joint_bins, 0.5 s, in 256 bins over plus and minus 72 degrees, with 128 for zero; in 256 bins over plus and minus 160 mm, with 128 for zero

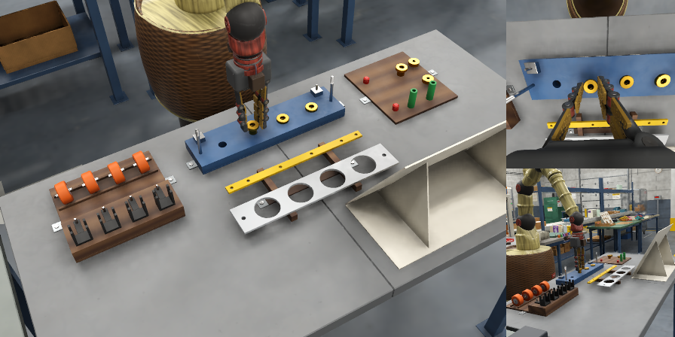R joints 25 7 37 105 0 31 -10, 453 -193 67, -1 0 -100, 24 97 0, 30. Torso joints 252. Camera 1237 -832 992, -53 43 -73, 67 74 -5

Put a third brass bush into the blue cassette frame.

128 129 129 128 128 127 128 40 128
